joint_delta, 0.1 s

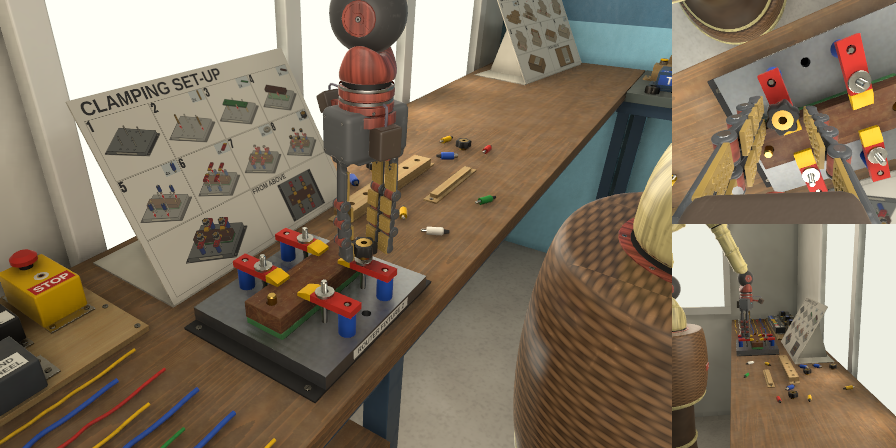R joints -24 -4 39 116 -1 28 -142, 384 159 102, 0 0 -100, 22 97 0, 41. Torso joints 263. Base. Camera 7 630 460, 59 -65 -49, -75 -67 -1

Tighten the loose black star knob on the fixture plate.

R501499499502501499289480 B500500500
